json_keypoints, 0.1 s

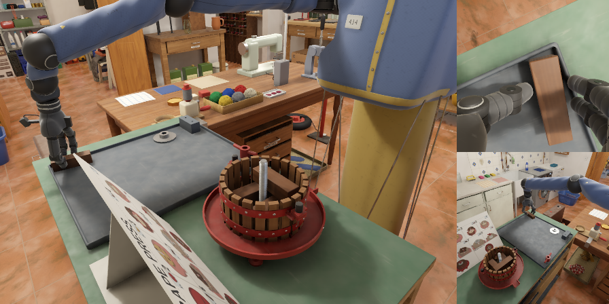R 1065 -434 44, 6 -9 -99, -44 -90 6, 47, tips 0 -12 177, 15 53 178, -15 62 178. Base. Camera 1109 561 520, -50 -71 -49, -81 59 -4
{"arm": {"points": [1057.3, -423.1, 163.1, 1079.4, -404.5, 41.9, 1050.4, -464.4, 45.8], "thumb": [0.0, -11.7, 176.8], "index": [15.2, 53.0, 177.9], "middle": [-15.2, 61.8, 178.3]}, "base": [0.0, 0.0, 0.000]}

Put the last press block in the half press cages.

{"arm": {"points": [1057.6, -422.7, 161.1, 1079.8, -404.4, 40.0, 1051.1, -463.8, 43.8], "index": [15.2, 52.6, 177.9], "middle": [-15.2, 61.6, 178.3]}}
